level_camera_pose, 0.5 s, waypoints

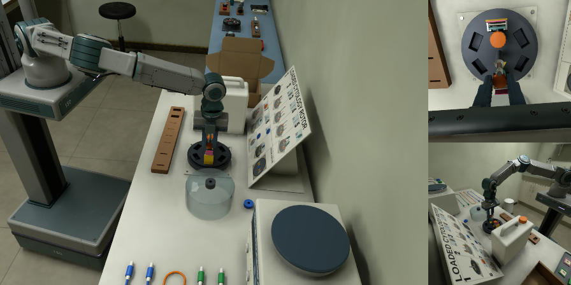R 27 748 873, 0 100 0, 100 0 -4, 23. Base. Camera 857, 4 65 76, 100 -6 0
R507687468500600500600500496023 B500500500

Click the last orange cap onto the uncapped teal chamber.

R507690467500600500600500496000
